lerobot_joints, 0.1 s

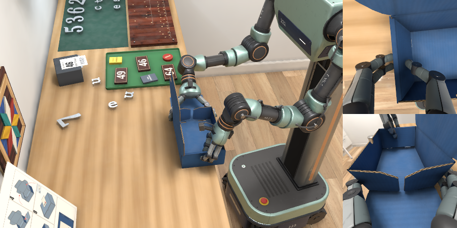R joints 8 -5 84 60 -80 8, 507 6 853, 19 89 -41, 98 -21 0, 126, tips 0 -86 139, 12 91 135, -12 88 138. L joints 11 -1 108 4 -97 72, 539 219 878, 38 -7 -92, -31 -95 -5, 22, tips 0 20 143, 12 -20 145, -12 -19 145. Torso joints 728. Base. Camera 937 1055 1957, -22 -69 -69, -95 31 0
{"right_j1.pos": 8.4, "right_j2.pos": -5.2, "right_j3.pos": 84.1, "right_j4.pos": 59.7, "right_j5.pos": -79.8, "right_j6.pos": 7.6, "right_grip.pos": 100, "right_thumb_x.pos": 0.0, "right_thumb_y.pos": -86.0, "right_thumb_z.pos": 138.8, "right_index_x.pos": 11.5, "right_index_y.pos": 90.9, "right_index_z.pos": 135.5, "right_middle_x.pos": -11.5, "right_middle_y.pos": 88.0, "right_middle_z.pos": 137.8, "left_j1.pos": 10.9, "left_j2.pos": -0.6, "left_j3.pos": 108.1, "left_j4.pos": 3.5, "left_j5.pos": -96.9, "left_j6.pos": 72.3, "left_grip.pos": 18, "left_thumb_x.pos": 0.0, "left_thumb_y.pos": 19.7, "left_thumb_z.pos": 143.3, "left_index_x.pos": 11.5, "left_index_y.pos": -19.8, "left_index_z.pos": 145.5, "left_middle_x.pos": -11.5, "left_middle_y.pos": -19.3, "left_middle_z.pos": 145.0, "t1.pos": 727.6, "forward.pos": 0.0, "left.pos": 0.0, "turn_left.pos": 0.0}

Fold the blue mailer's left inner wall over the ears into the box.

{"right_j1.pos": 8.6, "right_j2.pos": -5.2, "right_j3.pos": 84.0, "right_j4.pos": 59.6, "right_j5.pos": -80.0, "right_j6.pos": 7.5, "right_grip.pos": 100, "right_thumb_x.pos": 0.0, "right_thumb_y.pos": -83.0, "right_thumb_z.pos": 140.8, "right_index_x.pos": 11.5, "right_index_y.pos": 87.2, "right_index_z.pos": 137.1, "right_middle_x.pos": -11.5, "right_middle_y.pos": 84.3, "right_middle_z.pos": 139.7, "left_j1.pos": 11.7, "left_j2.pos": -5.2, "left_j3.pos": 104.1, "left_j4.pos": -6.0, "left_j5.pos": -97.0, "left_j6.pos": 73.6, "left_grip.pos": 19, "left_thumb_x.pos": 0.0, "left_thumb_y.pos": 21.7, "left_thumb_z.pos": 144.3, "left_index_x.pos": 11.5, "left_index_y.pos": -19.0, "left_index_z.pos": 145.3, "left_middle_x.pos": -11.5, "left_middle_y.pos": -20.1, "left_middle_z.pos": 145.0, "t1.pos": 727.4, "forward.pos": 0.2, "left.pos": 0.1, "turn_left.pos": 0.0}
